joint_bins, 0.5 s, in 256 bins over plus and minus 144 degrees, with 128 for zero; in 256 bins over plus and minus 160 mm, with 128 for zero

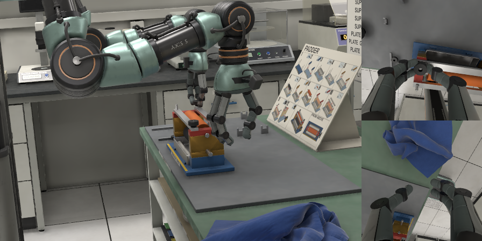R joints 2 23 107 24 -108 166, 421 -340 1016, 0 0 -100, -93 -36 0, 36, tips 0 -27 145, 12 26 147, -12 26 147. L joints 12 -2 92 -2 -105 96, 472 226 975, -3 0 -100, 10 -99 -1, 17, tips 0 17 145, 12 -16 146, -12 -18 146. Torso joints 924. Base. Camera 84 -1488 1332, 19 96 -23, 98 -20 -5

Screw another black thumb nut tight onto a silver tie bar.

128 128 128 128 128 128 73 128 128 128 128 128 128 128 128 128 127 128 129 128 128 73 3 128 128 128 128 128 128 128 128 128 128 128 128 128
